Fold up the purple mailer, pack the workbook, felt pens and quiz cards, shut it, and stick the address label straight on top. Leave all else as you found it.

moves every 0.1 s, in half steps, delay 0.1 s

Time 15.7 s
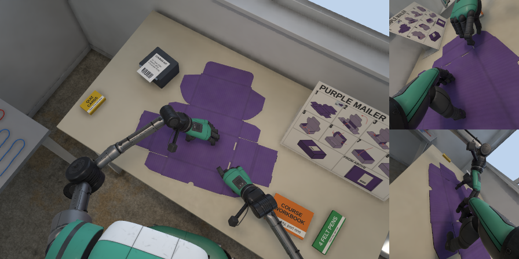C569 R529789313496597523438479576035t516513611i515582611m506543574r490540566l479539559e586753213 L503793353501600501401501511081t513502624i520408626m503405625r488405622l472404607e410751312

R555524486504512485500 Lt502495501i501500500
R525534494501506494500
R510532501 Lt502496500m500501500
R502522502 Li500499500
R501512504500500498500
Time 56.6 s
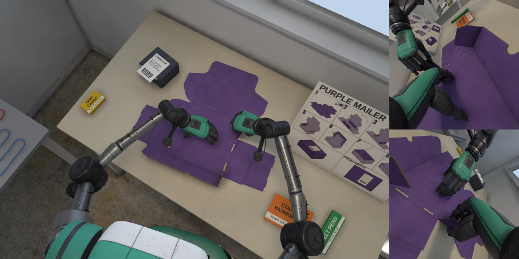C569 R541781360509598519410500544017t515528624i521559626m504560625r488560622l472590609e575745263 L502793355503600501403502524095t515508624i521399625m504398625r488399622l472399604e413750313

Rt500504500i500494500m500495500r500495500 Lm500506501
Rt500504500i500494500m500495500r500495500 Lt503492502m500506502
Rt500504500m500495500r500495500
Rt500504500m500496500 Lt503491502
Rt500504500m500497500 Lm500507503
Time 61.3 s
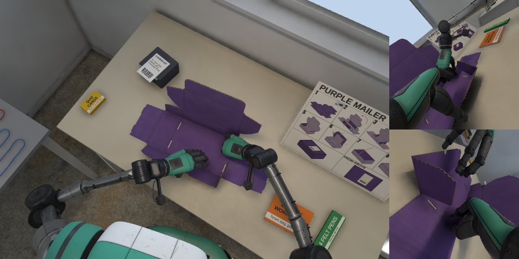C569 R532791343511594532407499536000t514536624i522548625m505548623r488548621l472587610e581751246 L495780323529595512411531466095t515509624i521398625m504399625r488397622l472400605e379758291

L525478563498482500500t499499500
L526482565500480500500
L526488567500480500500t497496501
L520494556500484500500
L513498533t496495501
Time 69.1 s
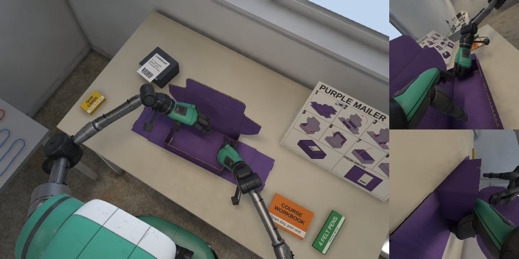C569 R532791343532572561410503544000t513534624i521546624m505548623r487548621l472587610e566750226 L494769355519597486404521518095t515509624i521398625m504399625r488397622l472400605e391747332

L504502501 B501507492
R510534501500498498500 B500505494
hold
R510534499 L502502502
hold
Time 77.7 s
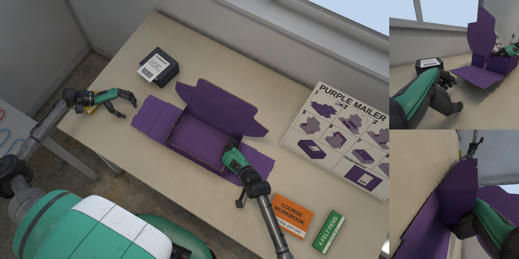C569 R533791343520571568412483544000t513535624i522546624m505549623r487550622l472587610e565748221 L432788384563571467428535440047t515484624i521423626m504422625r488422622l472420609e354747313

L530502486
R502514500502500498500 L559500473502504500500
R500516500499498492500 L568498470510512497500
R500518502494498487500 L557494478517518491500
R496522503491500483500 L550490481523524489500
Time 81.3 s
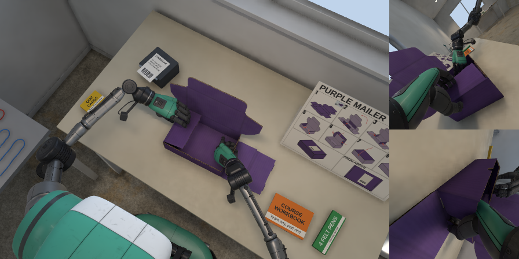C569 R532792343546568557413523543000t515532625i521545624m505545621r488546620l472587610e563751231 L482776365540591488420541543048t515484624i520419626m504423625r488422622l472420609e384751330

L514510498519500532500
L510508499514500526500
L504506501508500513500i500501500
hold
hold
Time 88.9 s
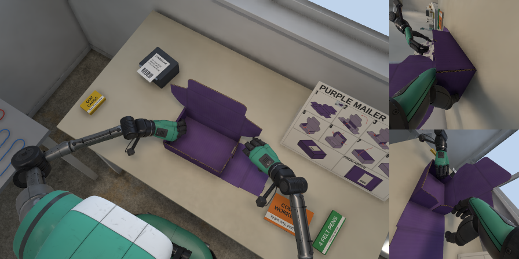C569 R550772329497595533437473572048t515516624i521578625m504578625r487578622l472597606e569739215 L480791366534573559412502547004t514462623i520444625m504442624r488441621l473438609e366750321

R557536463493518533500l500497501
R552534466492518531500l500497501
R544528471492518531500l500496502
R539524474492518531500l500496502
R533520477491518534500l500495501
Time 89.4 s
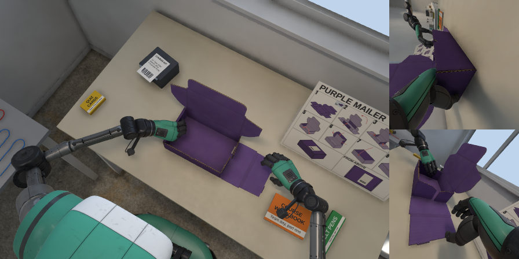C569 R563779320475592529459463583048t515516624i521578625m504578625r487578622l472592608e568739207 L480791366534573559412502547004t514462623i520444625m504442624r488441621l473438609e366750321

R527516480491520534500l500498500
R522512485493520533500l500496500
R518510485493518533500l500497499
R518510485493518533500l499499499
R520512483493518533500l499499499 L499524504504500497500
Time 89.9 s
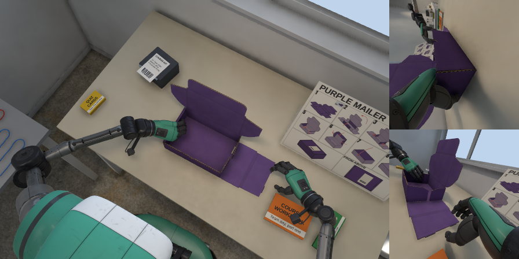C569 R569782315454584529485460590047t515516624i521578625m504578625r487578622l473584611e567740203 L480791366534573560412502547004t514462623i520444625m504442624r488441621l473438609e366750321

R523518478493518533500l500498499e496498488 L497520505499500490500
R525522476492518531500 L495516505493500483500
R518518483495512519500 L493512505491500479500
R507508495 L493510505491498479500
L495510505494498485500
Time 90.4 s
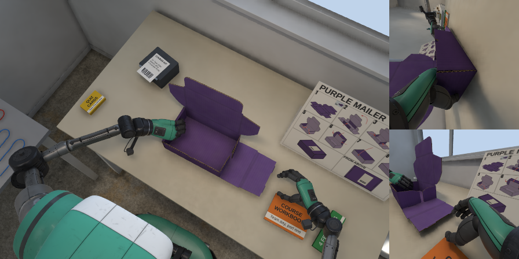C569 R574785309438571533508465593047t515516624i521578625m504578625r487578622l473580609e566740201 L479790366539573555412512546004t514462623i520444625m504442624r488441621l473438609e364749320

L496510503499500492500
hold
hold
hold
hold
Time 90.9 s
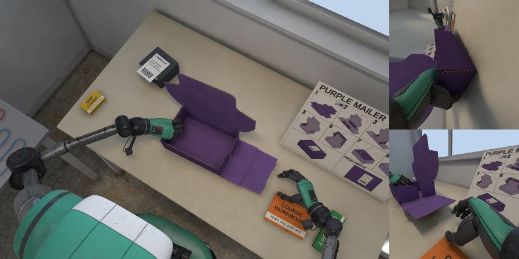C569 R574785310438571533508465593047t515516624i521578625m504578625r487578622l473580609e566740201 L479790367544573553413519545004t514462623i520444625m504442624r488440621l473438609e363749319

R498500500
R496498499
hold
R498498498
hold
hold
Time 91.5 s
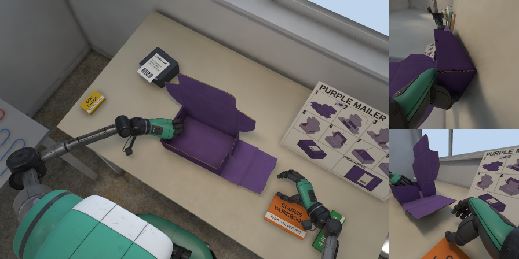C569 R573785309438571533508465593047t515516624i521578625m504578625r487578622l473580609e566740200 L479790367544573553413519545004t514462623i520444625m504442624r488440621l473438609e363749319

hold
R490500512
R475502520
R452508517500504500500
R437514509502506500500 L500510502502500500500
R437508513508496497500e486522490 L502512500507500507500
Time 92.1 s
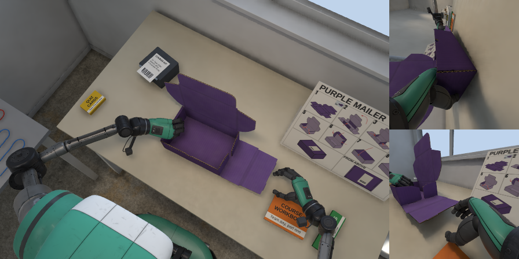C569 R568786312438571533509465593047t515516624i521578625m504578625r487578622l473580609e566740200 L479790367544573553413519545004t514462623i520444625m504442624r488440621l473438609e363749319

R447500522515482492500 L506514497510500515500
R456492531520474485500 L507516495513502518500i500510496r500503499
R466484531521470481500 L507518495513502518500
R475468526519472479500 L507520495513500518500t507474488
R479456523517474477500 L507522495511500519500
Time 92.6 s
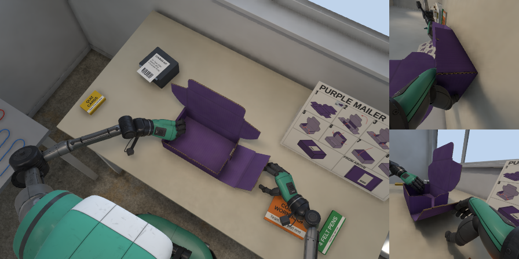C569 R556785316440572534493453588047t515516624i521577625m504578625r487578622l473580609e563747202 L479791367535573558412505546004t513463623i521445624m504443624r487441621l473438609e365750321

R475442526516474473500 L505522495509500517500
R468436531516474473500 L505522495506500515500
R461442536516474473500i500502501 L503522495506500515500t505474488i499512495
R453456541514474474500 L502522498504500516500
R449470542515472476500 L502522498504498516500
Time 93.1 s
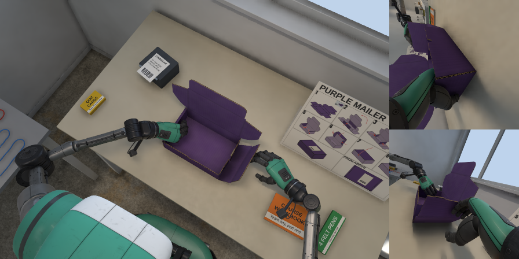C569 R549771323449580533463445575047t515516624i521577625m504578625r487578622l473580609e565747210 L480791366526571565412490546004t513463623i521444625m504443624r488442620l473438609e369751322

R449480542517472477500e500508557 L502520498504498516500
R449490542517472477500
R455496539515474480500 L500520500501498508500
R471498526508484487500
R490500512503494495500i500502499
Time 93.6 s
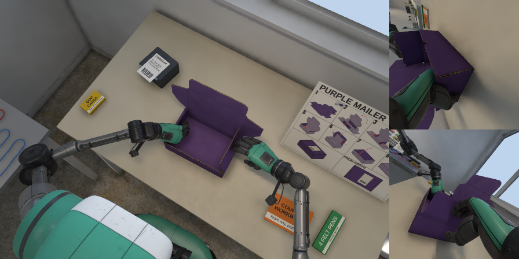C569 R536767332458584534436447555047t515516624i521577626m504578625r487578622l473580609e564750224 L481791366522570567413483546004t514463623i521443625m504444624r488443620l473438609e371752323

hold
Ri501505499
Ri501505500
Ri501505501
R499504508504494497500 L498524500
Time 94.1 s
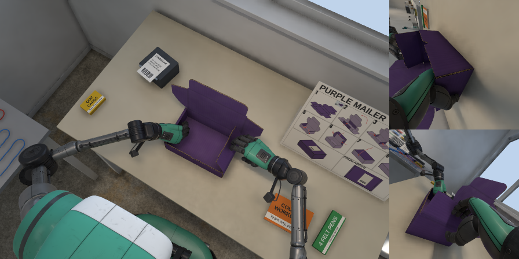C569 R535767333459585534433447552046t515516624i521576624m504578625r487578622l473580609e564750226 L481791366522570567413483546004t514463623i521443625m504444624r488443620l473438609e371752323

R501510520509480495500i500505501 L498528500
R496514525509476495500 L498532500
R489516524505486495500
R486518518502496498500
R486520514 L498530500
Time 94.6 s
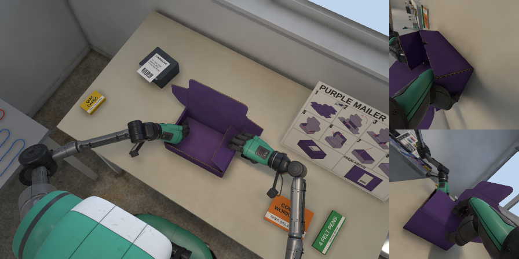C569 R534768337458584534426446541047t515516624i522578625m504578625r487578622l473580609e562752233 L481791366523570567413483546004t513463623i521444625m504444623r488443620l473438609e371752323

R488522512
R491522509
R495520507
R499518504497500496500i500501500
R497516507492500489500
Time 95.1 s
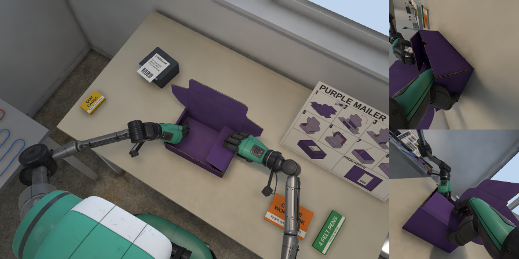C569 R531772338458584534426446540048t515516624i521580625m504578625r487578622l473580609e560754234 L481791366522570567413483546004t513463623i521444625m504444623r488443620l473438609e371752323

R491510509487500478500
R490508512484500470500i500498500
R488506512481500466500i500497500
R490508512481500466500
R491510509481500466500
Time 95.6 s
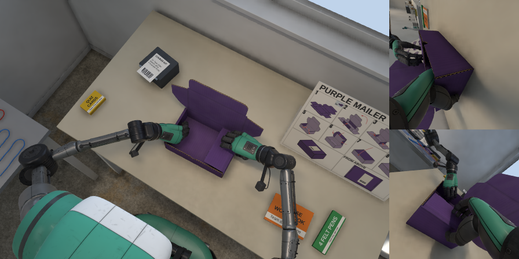C569 R529775339475594525418466545048t515516624i521579625m504577625r487578622l473580609e562750238 L481791366522570567413483546004t513463623i521444625m504444623r488443620l473438609e371752323

R497510507484500474500e507476523
hold
hold
hold
hold
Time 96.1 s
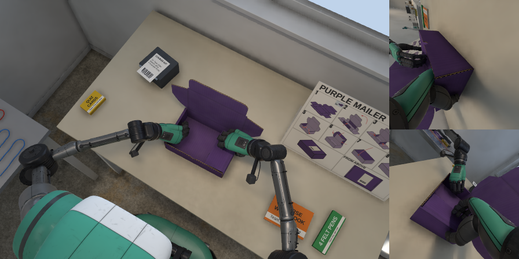C569 R529777340492599515413485548047t515516624i521578625m504578625r487578622l473580609e563745243 L481791366522571567413483546004t513463623i521444625m504444623r488443620l473438609e371752323

R501520506492500489500t500502500i500497500m500498500r500497500l500497500
R503536510483500478500t500505500i500495500m500495500r500495500l500495500
R501546510480500471500i500495500l500495500
R503548506480500471500t500504500i500501500m500501500r500495500l500495500
R502542502486500476500t500503500r500495500l500495500
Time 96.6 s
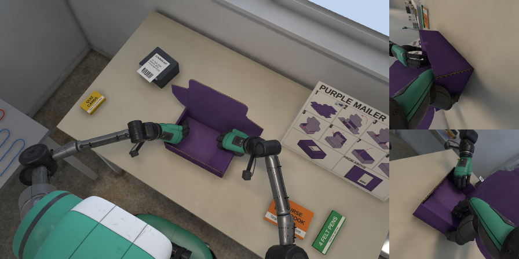C569 R529782340503600507412500548040t515519624i521574625m504575625r487574622l473576609e562744248 L481791366522571567413483546004t513463623i521444625m504444623r488443620l473438609e371752323

R506530501492500485500t500503500i500497500m500499500
R506522501497500492500t501505500i500494500m500496500r500499500
R508518501t501504499r500499500
R508514499500500502500t500505499i500495499m500496500l500498500
R508508499503500506500t500504499i500495499m500497500l500497500
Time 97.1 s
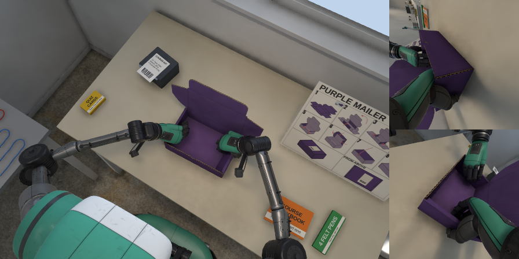C569 R530789340516599500413514548033t515525624i521572625m504573625r487570621l472571609e560744251 L481791366522570567413483546004t513463623i521444625m504444623r488443620l473438609e371752323

R508506499503500506500
R508506499503500506500t500503500m500498500r500499500l500498500
R508506499503500506500i500495500
R510504499503500506500t500503499m500497499
R510504499503500508500t500504499i500493499
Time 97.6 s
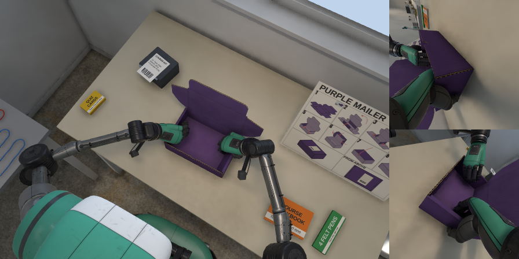C569 R531790340511599503413508548029t515528623i521571625m504572625r487569622l472568609e561745248 L481791366522571567413483546004t513463623i521443625m504444623r488443620l473438609e371752323

R510504499503500508500t500504499m500496499r501498500
R512504498503500510500t500506499i499490498m500494499l500499500
R512504498506500513500t501507499r500497499l500498500
R512504496508500515500i499489498m500493499
R512504496508500515500t501507498i500488497m501493498r500496499
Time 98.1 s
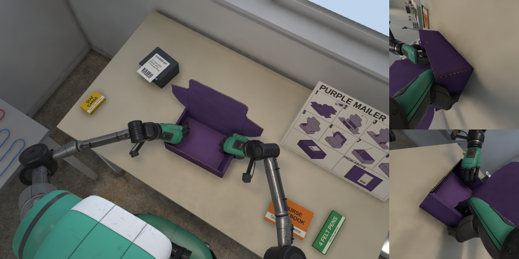C569 R532790339503600507412499548025t515531623i521571626m504571626r488569622l472567609e561747245 L481791366522571567413483546004t513463623i521443625m504444623r488443620l473438609e371752323

R512502496508502515500t501508498
R512502498508502515500t501509497i500487497m501493497
R512500498509502517500t501511497i500486496m500491497l500499500
R512500498509500517500t501511497i499486496m500491497r500496499l500498500
Rt501511497i499486496r500495499
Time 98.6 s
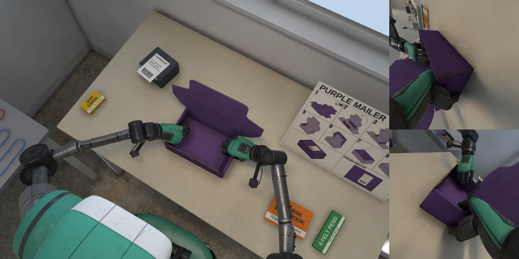C569 R532790339490599514413485548020t515534622i521568625m504568625r487568622l472566609e561749241 L481791366522571567413483546004t513462623i521443625m504444624r488443620l473438609e371752323

R506498501503500506500t502511497i499487497m500492498l501497499
R505498503t502512497i500487497r500496499l501496499
Rt502513496i500487496m500493498r500496499
Rt502515495i500486496m500493498l500498500
Rt502516494m500493498r501497499l500498500
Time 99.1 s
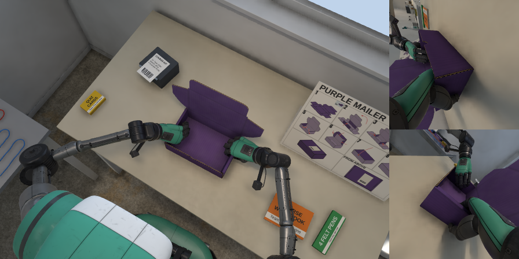C569 R533790338485598516414479547011t515537622i521563625m504563625r487564621l473564609e561750240 L481791366522571567413483546004t513463623i521443625m504444624r488443620l473438609e371752323

Rt502517494i499487496m500494498r501497499l500498500
Rt502518493i499488496m500494498r500499500l500497500
Rt503519492i499488495l500499500
R499500504502502500500t503520491i499487495m500494498l500499500
R498498502512504496500r500499500l500499500
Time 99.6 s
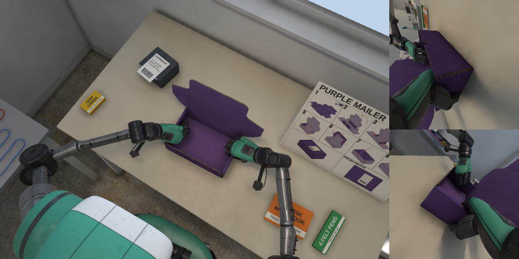C569 R533790338485598516414479547005t516539622i521558624m504559624r488561620l472562609e561750240 L481791366522571567413483546004t513463623i521443625m504444624r488443620l473438609e371752323

R498496500521506491500
R496496499524506482500e512494458
R496498499523506475500r500498500l501497499
R494498501522506471500m501494497
R494500501522506471500
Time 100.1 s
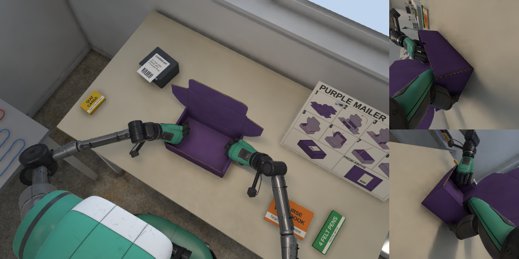C569 R533789338497595531414482547004t516539622i521558624m504559625r487561621l472563609e563749232 L481791366522571567413483547004t513463623i521443625m504444624r488443620l473438609e371752323

R494498499522504473500
R494502499522504473500
R494502499522502473500t502522491m500493497r500497499l501499500
R494502499522502473500
R496500501516502482500
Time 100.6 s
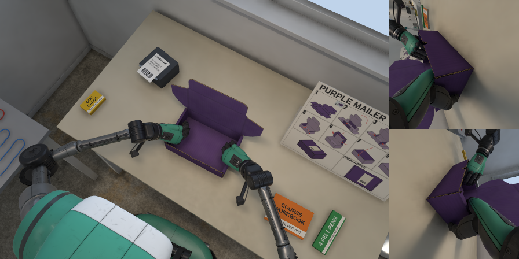C569 R533789338523584549413496548004t516538623i521557624m504558624r487560621l473561609e565749224 L481791366522571567413483547004t513463623i521443625m504444623r488443620l473438609e371752323

hold
hold
hold
R498510500511500492500
R498520500518500485500
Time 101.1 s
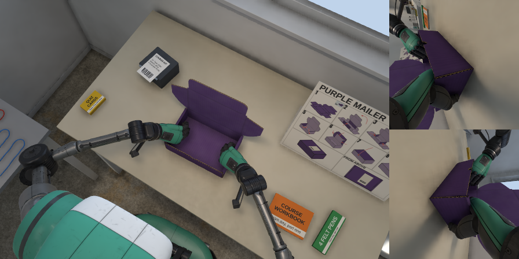C569 R533789338528580553413498549004t516538623i521557624m504558624r487559621l474561609e565749223 L481791366522571567413483547004t513463623i521443625m504444623r488443620l473438609e371752323

R496528499518500485500
R498534498511498490500t500524489i499489496l499500500
R498536498507498493500t501525489i499488496
Rt501526488
R500534498509498495500
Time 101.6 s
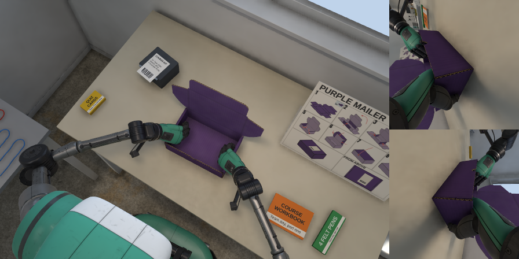C569 R532790338533574558413500550004t516537623i520556624m504557624r487558620l473561609e564750221 L481791366522570567413483546004t513463623i521443625m504444623r488443620l473438609e371752323

Ri500488495
Rl500499500
hold
R502530500507498495500t501513495i500494498m500497499 L497526505496498503500t503487495i500507497m500502499
R502522500503498495500t500501500i499500500m500500501l500501500 L499518504490500499500t500499500i500501500m500501500
R504514501501498496500t500499500i499501500m500501500r500501500l500502500 L499510506485500496500t500501500i500499500m500499500r500499500l500499500
R504506501500498498500t500499500i500502500m500502500r500502500l500503500 L499500506485500492500t501501500i500498500m500498500r500498500l500498500
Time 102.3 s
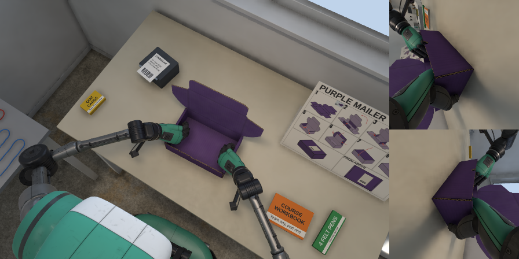C569 R532790338533575557413500550006t516536624i521556625m504557624r487558620l473560609e564750221 L481792365523572565413485547006t512464623i521443625m504444623r488443620l473438609e371752323

R506498501498498498500t500499500i500502500m500503500r500503500l500503500 L499490508484500488500t501501499i500497500m500497500r500497500l500497500
R506490501496498499500t500498500i500503500m500503500r500504500l500503500 L501484506484502488500t501502500i500497500m500497500r500496500l500496500
R507468503490500503500t500491500i500509500m500509500r500509501l500508500 L501464506481502495500t501509500i500491500m500491500r500491501l500491500
R505438503481500511500t500486500i500516500m500513500r500511501l500511501 L501436504475500506500t502514501i500486500m500486501r500486501l500488500
R503414506474500516500i501513501m500512501r500511501l500511500 L505412503471500512500r500489501l499491500
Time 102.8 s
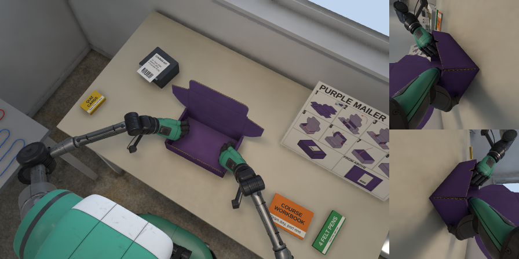C569 R533787338531579553413502549015t516532624i520561625m504562624r487563620l473566609e565748223 L481788366529579554413499549015t513468623i521438625m504439624r488437620l473433609e370750324

R503408506472500518500 L506408501472500516500r500493500
R509428505477506520500t499497500 L522432487470496514500t501503501m500497501r500497500
R518460499485514524500m500501500 L551470462470488514500
R527486492492520529500r500501500 L570510441468484515500
R532498483496522531500 L574534437468482515500
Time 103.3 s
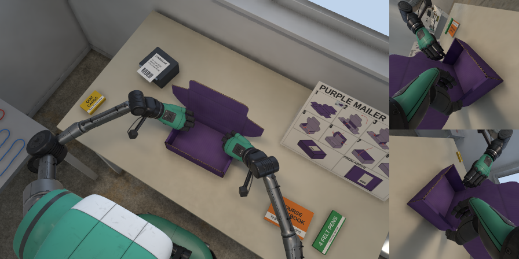C569 R534769338519591536415498552039t515520624i521574626m504574625r487574621l473576609e567742232 L486771363518593533411501546040t515480624i521426625m504426625r488425621l473424609e381745333

R533500477499524533500 L568548438469482512500
R532500473499522533500e509490448 L564558440469482512500e564520497
R534502471499520533500 L557560445471482510500
R536504473499520533500 L548558453473484510500
R539504478501520532500 L533554465481490507500
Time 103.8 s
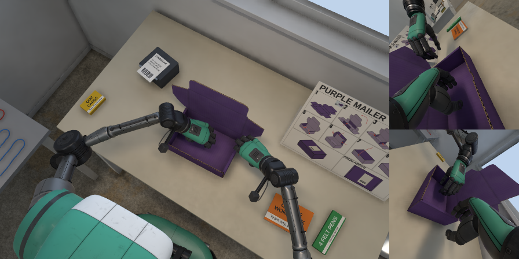C569 R542769333499595532430477567040t515519624i521574626m504574625r487575621l473576609e569741221 L502783347503600508405500531040t515480625i521426625m504426625r488425621l473424609e399750333

R540502486501520532500 L516548482
R541502492499520533500 L503544495
R540502498499520533500 L498540502
R539504504497520533500 L496536501
R540504514497522533500 L496538501t499499500
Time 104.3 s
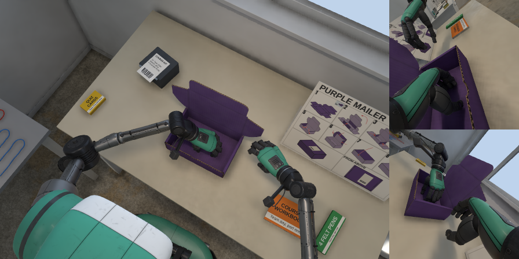C569 R551769329478592533452460578040t515519624i521574626m504574625r487575621l473576609e568741214 L507792342500600500404500527041t516481624i521426625m504426625r488425621l473424609e404754331

R540504523497522533500 Li500500501
R537502529496522531500 Lt499499500
R531502534496520531500 L494536501498500500500i500498501
R526498539496520531500 Lt500494500i500501500m500501500
R518498542497522533500 Lt500491499i500502500
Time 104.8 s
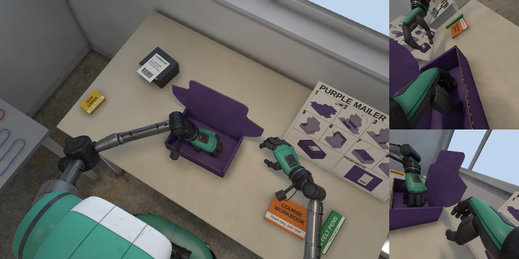C569 R559769334459584537479453586040t515519624i521574626m504574625r487575621l473576609e567745217 L507793342500600500404500526041t516482624i521427625m504426625r488425621l473424609e404754331

R511498545497522533500e496510525
R493498551499522533500
R474496556498520531500
R468498545499516524500 Lt500492500
R481498525500508514500
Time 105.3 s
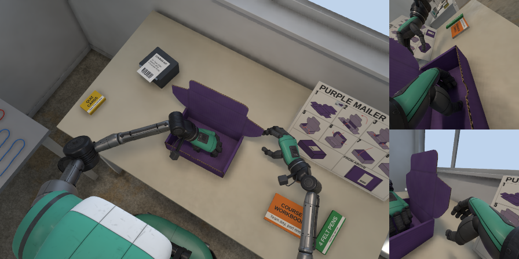C569 R558767346444571543509453588040t515519624i521574626m504574625r487575621l473576609e565749224 L507793342500600500403500526040t515482624i521427625m504427625r488425621l473424609e404754331

R497502508 Lt500493500i500502500
hold
Lt500495500i500502500
Lt500496500i500501500m500499500
hold
R503504506 Lt500497500
R505506507 Lt500496500
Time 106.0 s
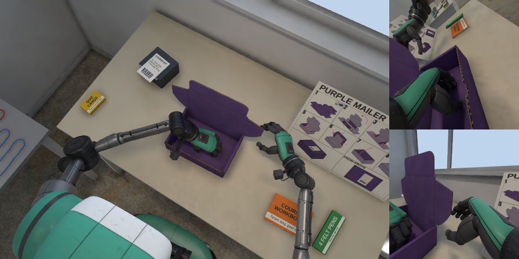C569 R555766349442567545515454588040t515519624i521574626m504574625r487575621l473576609e564750225 L507793342500600500403500526040t515482624i521426625m504427625r488425621l473424609e404754331

Lt500494500i500502500
Lt500493499
Lm500501500
hold
Lt500491499i500503500
R489500494500502500500 L496534503t500490499i500504500
R471498480500504498500 L496530503
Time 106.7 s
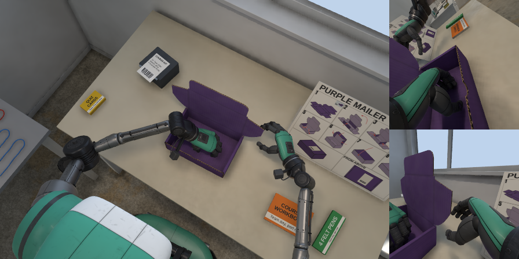C569 R556766349442567545515454588040t515519624i521574626m504574625r487575621l473576609e564750226 L507793342500600500403500526040t515482624i521426625m504427625r488425621l473424609e404754331

R464494463501510496500 L496528501
R471492450503516492500 Lt500491500
R474492445504516487500e523434422 Li500503500
R468494448504514483500e523420436 Lt500493500
R458492460501504482500i500498499e519428461 Lt500494500i500502500m500499500
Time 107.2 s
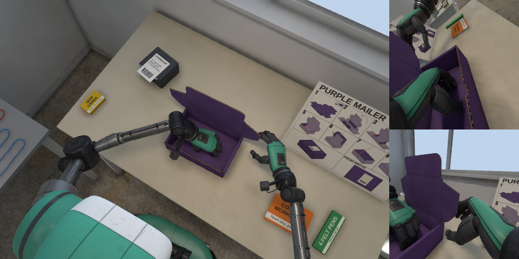C569 R549765339451570552520451585041t515519624i521576626m504574625r487575621l473576609e568742211 L507793342500600500403500526039t515481624i521426625m504428625r488425621l473424609e404754331

R446486475499494480500i500496499 Lt500496500
R443482496495494482500i500495499 Li500501500
R447480514490500485500 Lt500497500m500499500
R455478527486510488500e489556534
R459480538484518490500i501498500
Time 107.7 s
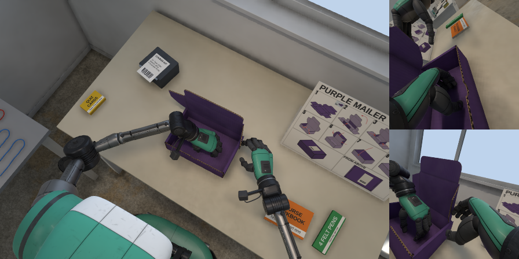C569 R537762333463578551514451586040t515519624i520574625m504574625r487575621l473576609e570734207 L507793342500600500403500526040t515482624i521427625m504427625r488425621l473424609e404754331

R460482548485524492500i502500500 Lt500496500
R462482556485528494500 Lt500494499i500501500
R466486559487528494500 Li500502500m500501500
R481492561489526495500i501503501 Lt500493499
R495500561491522495500i501504501 Lt500492499i500503500
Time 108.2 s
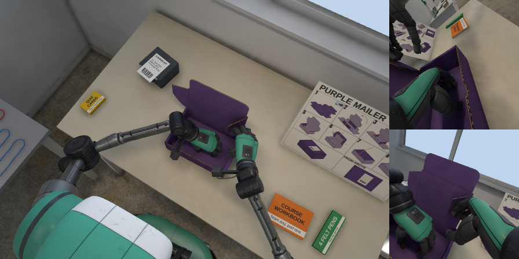C569 R528758344479586546528460587038t515519624i522571625m504574625r487575621l473576609e564750225 L507793342500600500403500526040t515482624i521427625m504426625r488425621l473424609e404754331

R503504560493520497500i500503501 Lt500490499
R505506560493520497500i499501500m501503500
R505506562493520497500m501503501 Lt500491499
R504506558493516497500m501504501
R503506538496510499500m500505501 Lt500492500
